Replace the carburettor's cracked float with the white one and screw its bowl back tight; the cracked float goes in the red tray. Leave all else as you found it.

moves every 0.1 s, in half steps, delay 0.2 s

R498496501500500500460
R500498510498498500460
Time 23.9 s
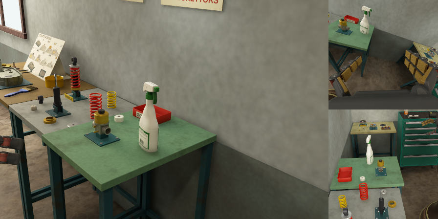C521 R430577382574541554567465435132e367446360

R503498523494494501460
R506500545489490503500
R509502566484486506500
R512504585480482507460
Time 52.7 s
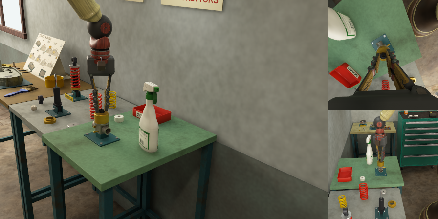C521 R449602512500600499407500463019e393456467

R498496500500388500500
R498496500500388500500
R498496500500388500500
R498496500500392500500
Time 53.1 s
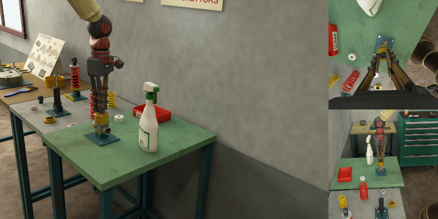C521 R449602513500600499464500407019e393456467

R498496500500402500500
R498496500500420500510
R499496498500452500509
hold
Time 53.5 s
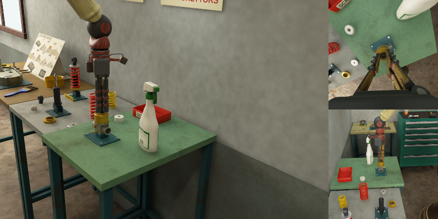C521 R449602513500600500538500408019e393456467

hold
hold
R499496498
hold
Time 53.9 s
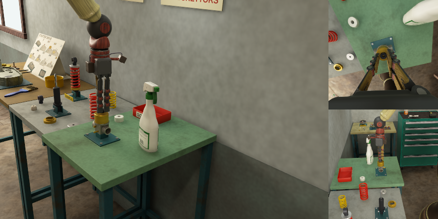C521 R449602513500600500551500414026e393456467

hold
R500496498502532500500
R500496498502566500500
R499496498500590500500
R499498498500604500500
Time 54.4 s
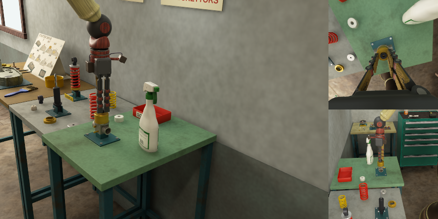C521 R449602513500600500536500407028e393456466

R499498498500610500500
R501496496500612500500
R500496498500612500500
R499496498500610500500
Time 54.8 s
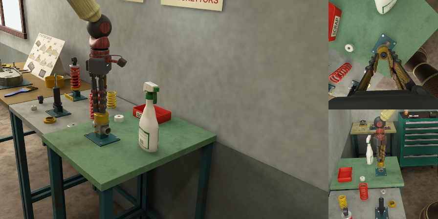C521 R449602513500600500461500408028e393456467

R499498498500610500500
R499496498500612500500
R499496498502612500500
R500496498502610500500
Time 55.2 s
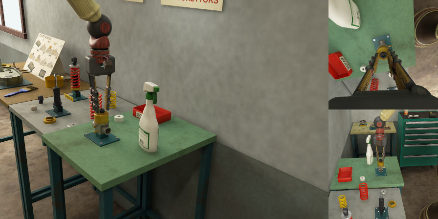C521 R449602513500600500410500456028e393456467

R501498496500610500500
R501498496500612500500
R499496498500612500500
R499496498500610500500
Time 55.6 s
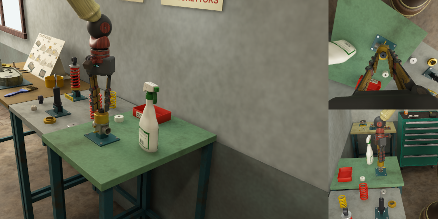C521 R449602513500600500407500537028e393456466

R499496498500610500500
R499498498502612500500
R500496498502612500500
R500496498500610500500
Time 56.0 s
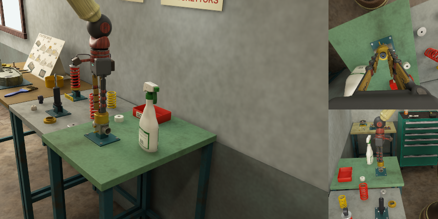C521 R449602513500600499464501593028e393456467

R499496498500610500500
R499498498500608500500
R499496498500598500500
R499496498500580500500
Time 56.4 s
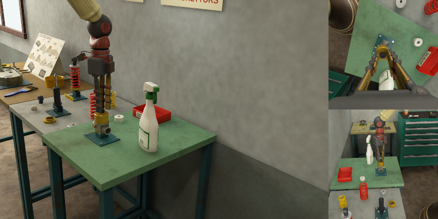C521 R449602513500600500544500590028e393456466

R499498498502546500500
R499498498502516500500
hold
R501496496500500500484
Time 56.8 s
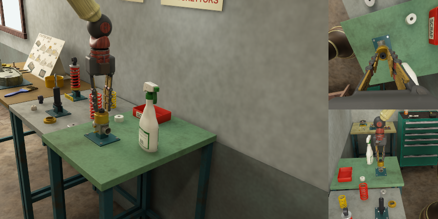C521 R449602513500600500586500552028e393456466

hold
hold
hold
hold
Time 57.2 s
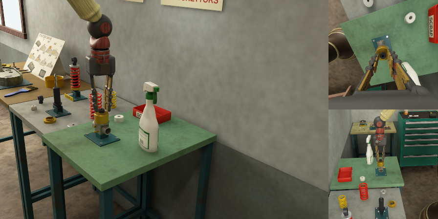C521 R449602513500600500586500551028e393456466

hold
hold
hold
hold
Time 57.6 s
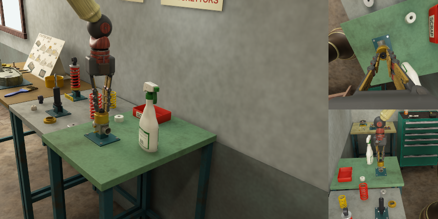C521 R449602513500600500586500551020e393456466

R500496500500500498490
hold
hold
hold
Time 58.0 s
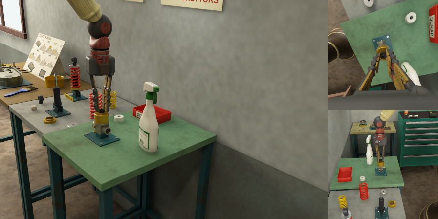C521 R449602513500600500586500551019e393456466

hold
hold
R500496500500468500500
R500496500500434500500
